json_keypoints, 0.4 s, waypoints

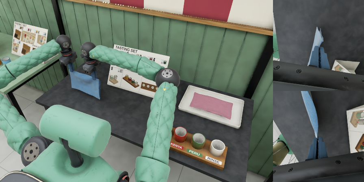R 635 368 184, 5 0 -100, 100 -4 5, 2. L 642 559 184, 5 0 -100, 100 -4 5, 2. Base. Camera -196 -357 971, 68 35 -64, 45 -89 -1
{"right": {"points": [629.2, 367.5, 304.2, 624.1, 368.1, 183.8, 646.3, 367.2, 184.9]}, "left": {"points": [635.6, 559.0, 304.2, 652.8, 558.3, 184.9, 630.5, 559.2, 183.7]}, "base": [0.0, 0.0, 0.000]}

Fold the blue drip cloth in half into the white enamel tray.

{"right": {"points": [657.4, 265.1, 319.3, 646.0, 265.6, 199.3, 668.2, 264.7, 199.3]}, "left": {"points": [662.2, 456.3, 319.3, 674.1, 455.3, 199.3, 650.1, 456.4, 199.4]}}
